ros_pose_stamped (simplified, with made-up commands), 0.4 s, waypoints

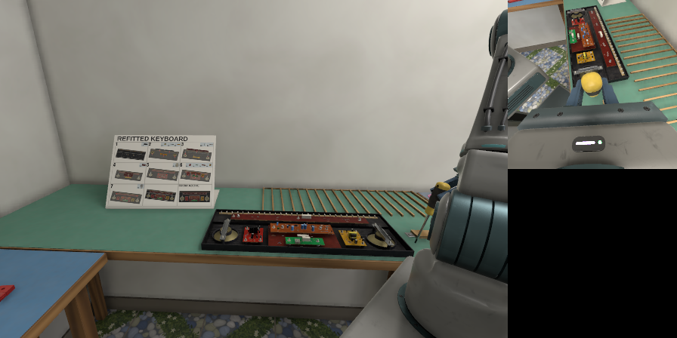R 177 -359 169, 66 50 -57, 61 -79 1, 32. Base. Camera 45 465 445, 71 -63 -30, -66 -75 1
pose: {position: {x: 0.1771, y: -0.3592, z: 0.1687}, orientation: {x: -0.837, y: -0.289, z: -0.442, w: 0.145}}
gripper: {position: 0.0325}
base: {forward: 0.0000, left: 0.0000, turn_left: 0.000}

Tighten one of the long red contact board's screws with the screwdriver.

pose: {position: {x: 0.1795, y: -0.3577, z: 0.1650}, orientation: {x: -0.888, y: -0.302, z: -0.330, w: 0.109}}
gripper: {position: 0.0265}
base: {forward: 0.0002, left: 0.0000, turn_left: 0.000}
